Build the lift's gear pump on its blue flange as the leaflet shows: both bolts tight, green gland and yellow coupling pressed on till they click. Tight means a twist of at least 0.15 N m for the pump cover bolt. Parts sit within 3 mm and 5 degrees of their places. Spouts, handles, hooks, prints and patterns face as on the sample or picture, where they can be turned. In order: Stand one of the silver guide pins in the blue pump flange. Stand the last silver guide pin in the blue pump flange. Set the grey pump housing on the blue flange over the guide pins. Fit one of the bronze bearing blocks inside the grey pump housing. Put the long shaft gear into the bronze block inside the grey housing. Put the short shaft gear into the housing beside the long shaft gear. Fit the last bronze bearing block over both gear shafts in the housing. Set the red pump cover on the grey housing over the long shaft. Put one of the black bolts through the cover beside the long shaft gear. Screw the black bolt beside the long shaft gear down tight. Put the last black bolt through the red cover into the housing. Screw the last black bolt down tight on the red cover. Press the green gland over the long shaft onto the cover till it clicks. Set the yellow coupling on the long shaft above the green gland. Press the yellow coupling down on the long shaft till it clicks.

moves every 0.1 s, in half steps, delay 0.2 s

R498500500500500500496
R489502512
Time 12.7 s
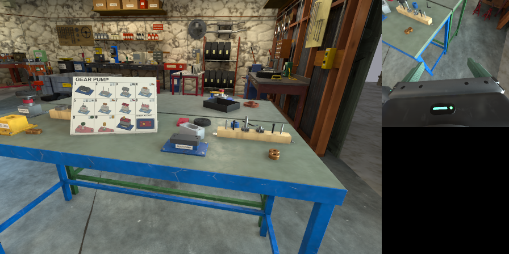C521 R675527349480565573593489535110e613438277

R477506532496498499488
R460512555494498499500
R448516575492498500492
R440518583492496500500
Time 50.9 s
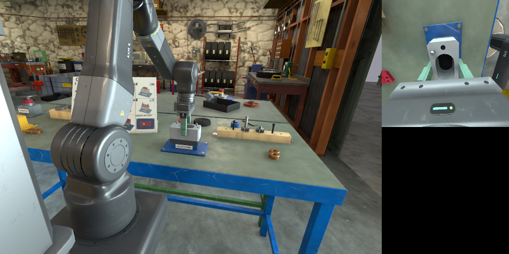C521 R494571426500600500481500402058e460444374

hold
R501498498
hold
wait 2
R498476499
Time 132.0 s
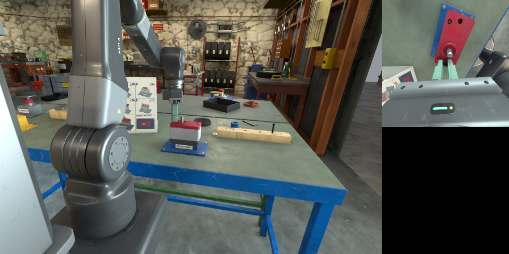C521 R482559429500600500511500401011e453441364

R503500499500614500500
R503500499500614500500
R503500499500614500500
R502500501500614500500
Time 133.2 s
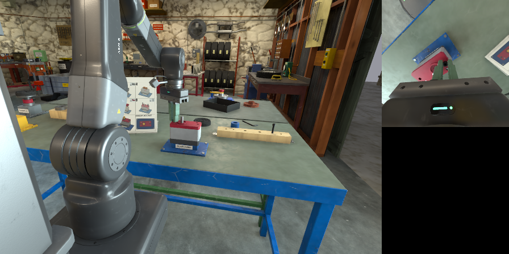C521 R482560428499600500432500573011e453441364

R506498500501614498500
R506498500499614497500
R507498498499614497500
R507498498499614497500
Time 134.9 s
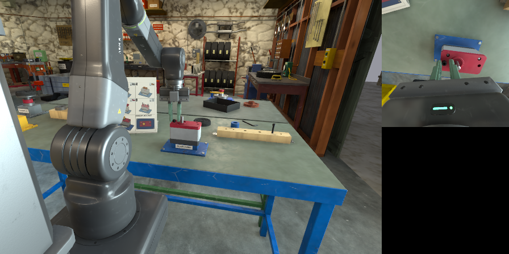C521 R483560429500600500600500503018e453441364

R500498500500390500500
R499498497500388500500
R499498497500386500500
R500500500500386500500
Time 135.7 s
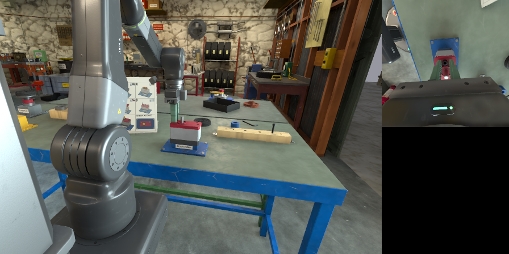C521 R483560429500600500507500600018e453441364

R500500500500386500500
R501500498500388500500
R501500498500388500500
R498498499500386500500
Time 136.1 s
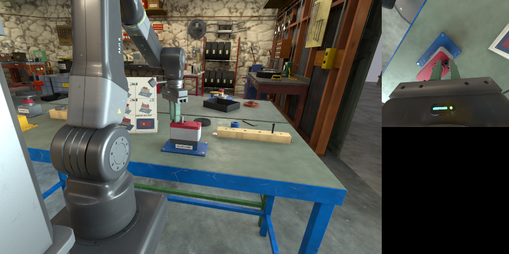C521 R483560429500600500431500572018e453441364

R498498499500386500500
R501498498500386500500
R501500498500388500500
R500500500500388500500
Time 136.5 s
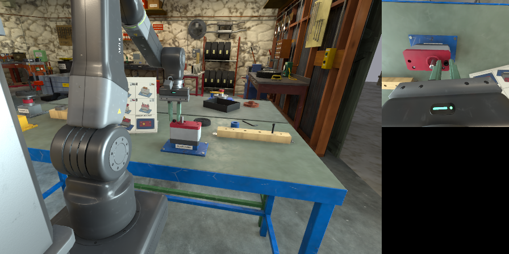C521 R483559429500600500400500497018e453441364

R498500499501386498500
R501498498501386498500
R501498498500386500500
R500500500500388500500
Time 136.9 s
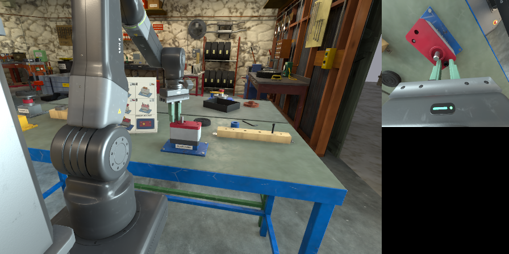C521 R483560429500600500435500424018e453441364

R498500499500388500500
R499498497500386500500
R501498498500386500500
R500500500500388500500
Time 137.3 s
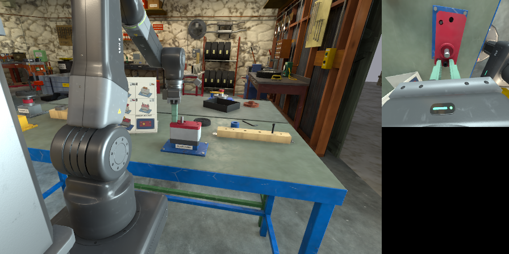C521 R483559429500600500513500401018e453441364

R500500500500388500500
R499500497500394500500
R499498497502432501500
hold
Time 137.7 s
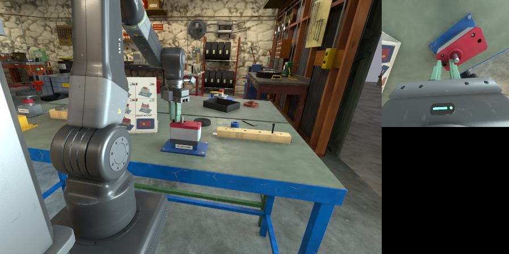C521 R483559429500600500582500443018e453441365

R500500500500496500500
R500500500500500500482
hold
hold
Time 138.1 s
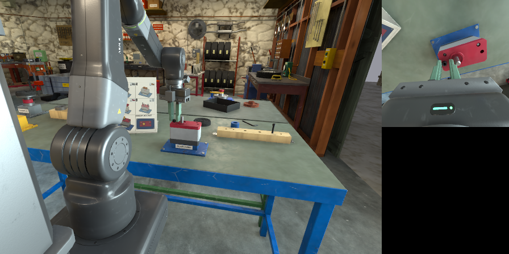C521 R483560429500600500592500461018e453441364

hold
hold
hold
R503500497499508497500
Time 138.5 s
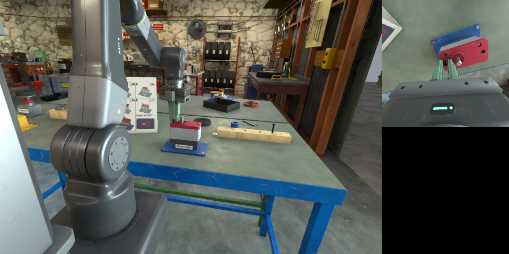C521 R482559429499600500592501460012e453441364

R503500497499546497500
R503500497498588499500
R503500497500610500500
R503500497500614500500
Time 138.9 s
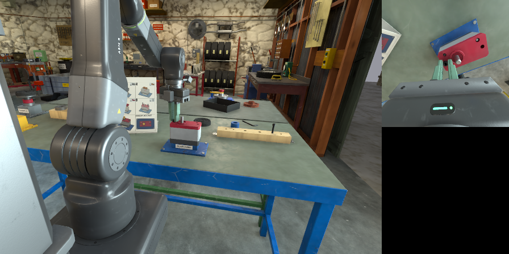C521 R482559429500600500581500441012e453441364

R503500497498614499500
R503500497498614499500
R503498499498614499500
R503498499500616500500
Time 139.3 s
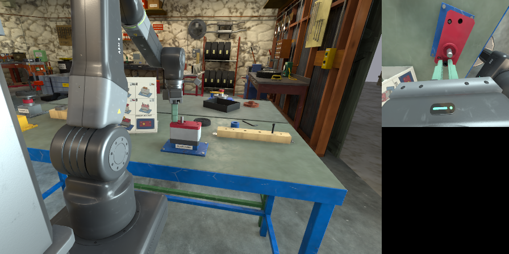C521 R482559429500600500511500401012e453441364

R503498499500616500500
R503498499498614499500
R503498499498614499500
R504498501500614500500
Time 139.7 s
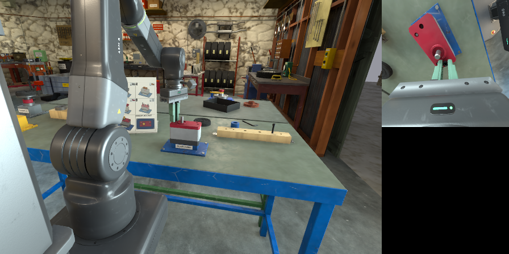C521 R482560428500600500433500425012e453441364

R504498501500614500500
R504498501500616500500
R504498501500616500500
R504498501500614500500
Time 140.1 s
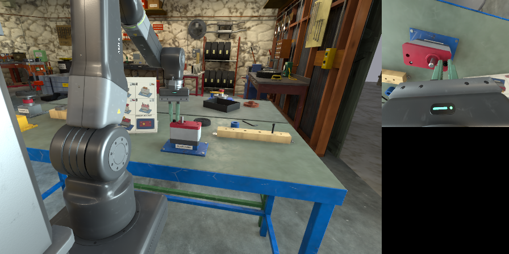C521 R482560428500600500400500499012e453441364

R506498500500614500500
R506498500501614498500
R506498500501614498500
R506498500499614497500
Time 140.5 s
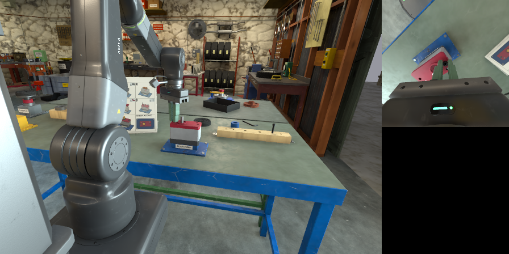C521 R482560428499600500432499574012e453441364

R506498500498616499500
R506498500501616498500
R507498498501614498500
R507498498499614497500
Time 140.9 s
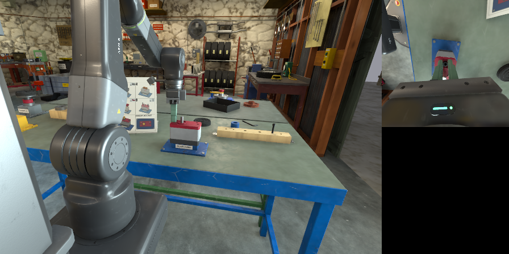C521 R482560429499600500509500600012e453441364

R507498498499614497500
R507498498499614497500
R505498497500614500500
R505498497500608500510
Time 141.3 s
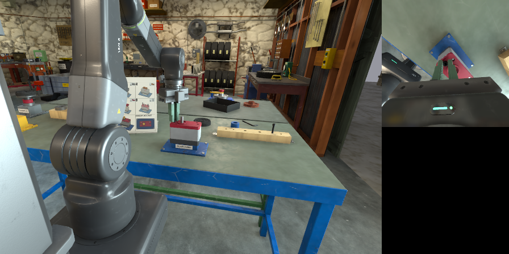C521 R482560429500600500580500560012e453441364

R506498495498570499506
hold
hold
hold
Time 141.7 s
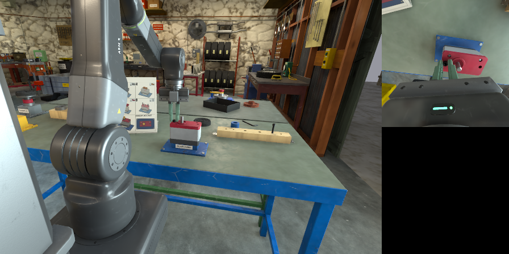C521 R482560429499600500600501503012e453441364

hold
hold
hold
R500498500501454498500
R500498500501408498500
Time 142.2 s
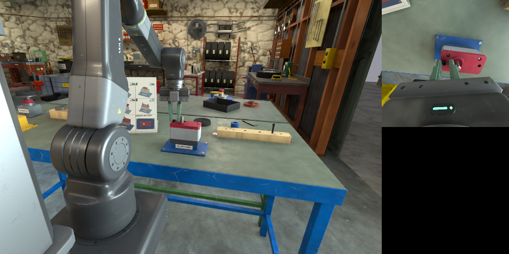C521 R483560429500600500600500503018e453441364

R501498498500388500500
R501500498500388500500
R500500500500388500500
R498500499500386500500
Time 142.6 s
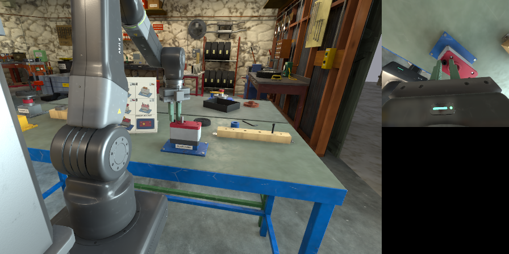C521 R483559429500600500578500562018e453441364

R499498497500386500500
R499498497500386500500
R501500498500388500500
R500500500500388500500
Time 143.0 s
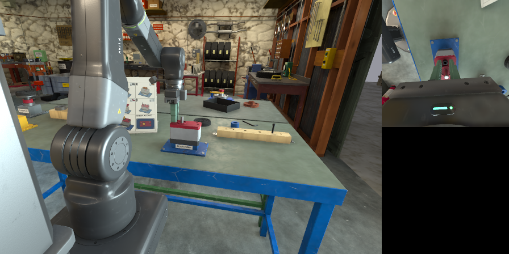C521 R483559429500600500507500600018e453441364

R500500500500386500500
R498498499500386500500
R499498497500388500500
R501498498500388500500
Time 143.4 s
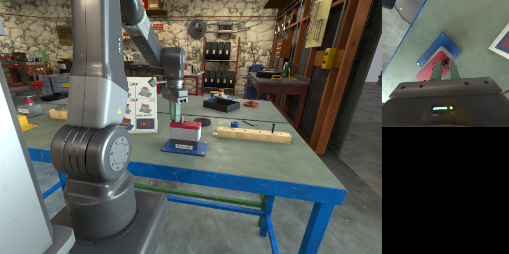C521 R483560429500600500430500572018e453441364

R501500498500386500500
R500500500500386500500
R501500498501386498500
R501500498501386498500
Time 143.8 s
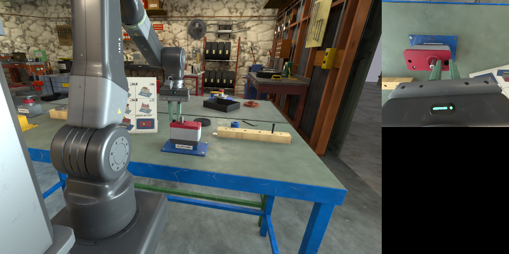C521 R483559429500600500400500497018e453441364

R499498497500388500500
R498498499500388500500
R500500500500386500500
R501500498500386500500
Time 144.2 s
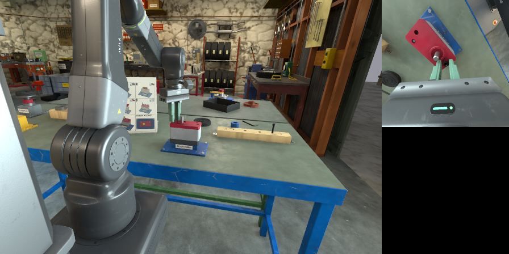C521 R483559429500600500435500424018e453441364

R501500498500388500500
R500498500500388500500
R498498499500386500500
R498498499500386500500
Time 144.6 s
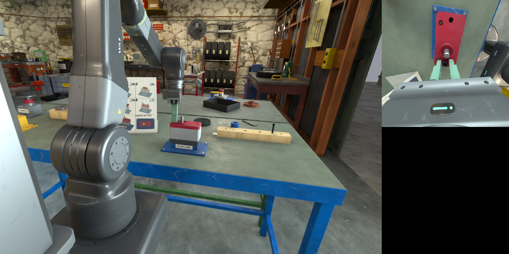C521 R483559429500600500513500401018e453441364

R501500498502386501500
R501500498502394501500
R501500498500434500500
R498498499500476500500
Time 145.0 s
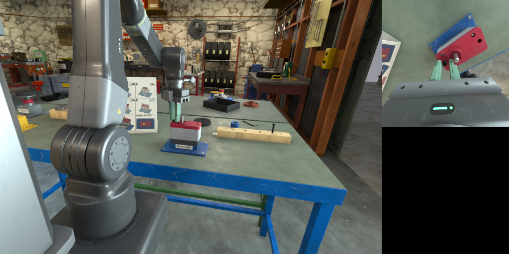C521 R483559429500600500582500443018e453441364

hold
R501498498500500500482
R501500498
hold
hold
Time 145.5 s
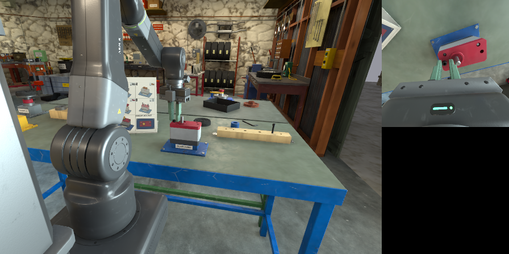C521 R483559429500600500592500460018e453441364

hold
hold
R503498497501508498500
R503498497501546498500
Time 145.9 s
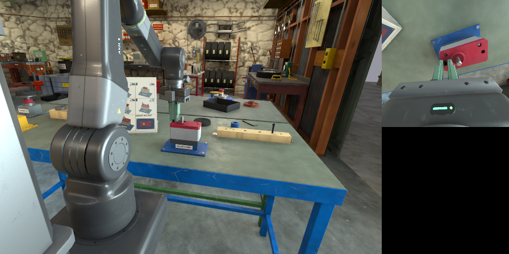C521 R482559429499600500592501460010e453441364

R503498497500588500500
R503498497500610500500
R503498497498614499500
R503498497498614499500
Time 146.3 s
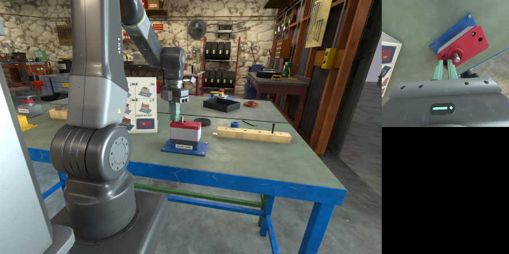C521 R482559429500600500567501426010e453441364

R503498497500614500500
R503498499500616500500
R503498499498616499500
R503498499498614499500
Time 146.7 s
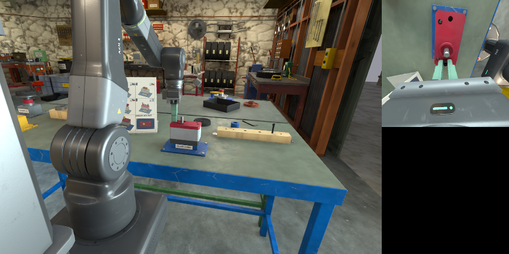C521 R482559429500600500490500400010e453441364

R503498499500614500500
R502498501500614500500
R502498501500614500500
R504498501500614500500
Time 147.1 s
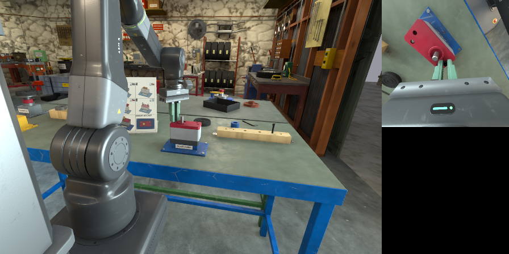C521 R482560428500600500420500441010e453441364

R504498501500616500500
R504498501500616500500
R504498501501614498500
R506498502501614498500
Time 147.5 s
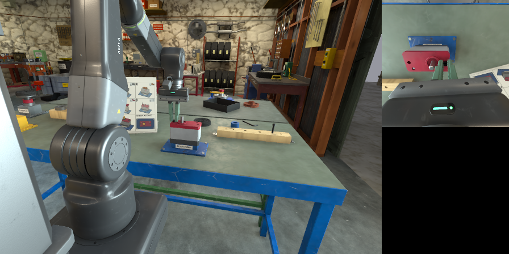C521 R482560428499600500402499520010e453441364

R506498500500614500500
R506498500500616500500
R506498500499616497500
R506498500499614497500
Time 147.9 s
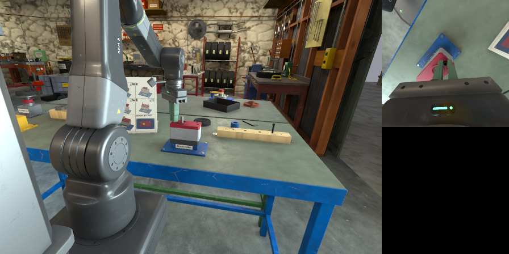C521 R482560429499600500449499586010e453441364

R506498500501614498500
R507498498501614498500
R507498498501614498500
R507498498499614497500
